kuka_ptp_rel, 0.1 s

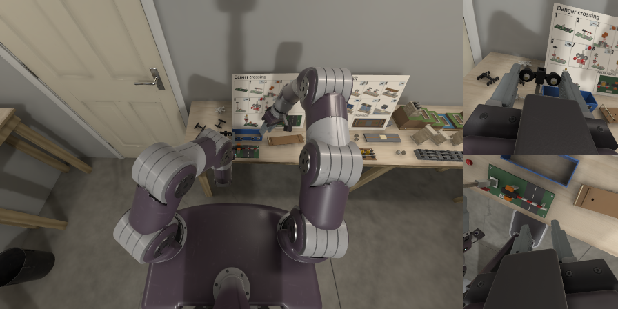R joints 3 45 15 81 22 42 -50, 527 -160 181, 0 25 -97, 50 -84 -21, 33. L joints -34 43 69 69 33 -89 1, 509 29 167, 100 -2 -4, -2 -100 0, 63. Torso joints 851. Base. Head 0 60. Camera 10 -1 860, 49 0 -87, 0 -100 0

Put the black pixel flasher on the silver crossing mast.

L: PTP_REL {A1 0.13, A2 1.58, A3 -0.31, A4 -1.24, A5 -0.13, A6 -0.02, A7 0.01}
L: GRIP(52.6)
